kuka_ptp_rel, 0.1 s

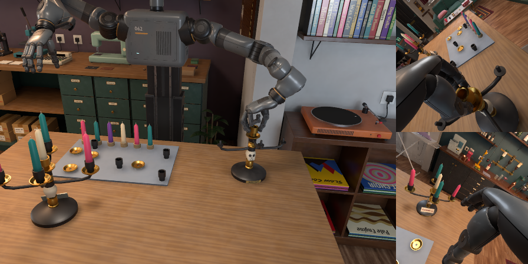R joints 49 118 -47 139 73 -41 66, 523 -299 1254, 15 13 -98, 99 -8 14, 96, tips 17 -13 122, 29 106 123, 6 107 125, -18 107 121. L joints 24 74 -16 78 113 -91 -83, 504 462 1066, -2 -2 -100, -9 100 -2, 28, tips 17 -22 124, 25 -66 125, 6 -65 125, -14 -43 56. Torso joints 795. Camera 1568 351 1557, -89 -8 -44, -11 99 3

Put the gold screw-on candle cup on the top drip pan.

R: PTP_REL {A1 -0.01, A2 -0.04, A3 -0.01, A4 -0.11, A5 0.08, A6 0.02, A7 -0.12}
L: PTP_REL {A1 -7.65, A2 4.15, A3 3.38, A4 6.14, A5 0.18, A6 10.77, A7 10.45}
L: GRIP(33.1)
L: SET_thumb({thumb_x -0.1, thumb_y 2.0, thumb_z 0.0})
L: SET_index({index_x 0.6, index_y -2.6, index_z 0.1})
L: SET_middle({middle_x 0.0, middle_y -2.5, middle_z 0.0})
L: SET_ring({ring_x -0.1, ring_y 0.5, ring_z 1.1})
